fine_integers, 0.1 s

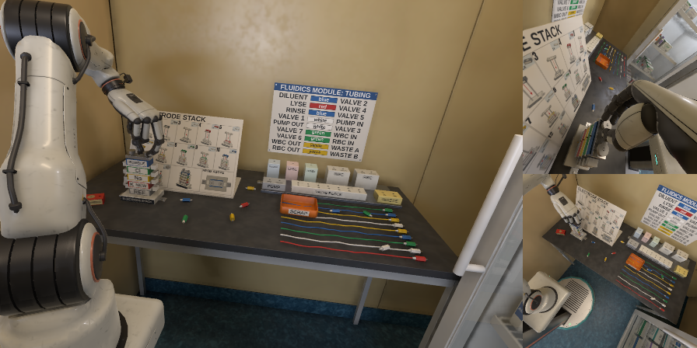R 612 118 181, 1 0 -100, -18 -98 -1, 14, tips 17 48 176, 34 82 177, 8 85 178, -15 61 80, -31 60 72. Base. Camera -233 -302 500, 92 4 -39, 8 -99 9
61170,11832,18148,-31241,2827,-145,1431,1734,4757,17580,3388,8166,17725,828,8470,17779,-1459,6076,7956,-3114,5977,7201,0,0,0

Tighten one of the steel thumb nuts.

61037,11823,18045,-31229,2840,-76,1669,1834,4657,17580,3379,8318,17715,828,8670,17779,-1417,6058,7939,-3029,5937,7230,-6,0,1
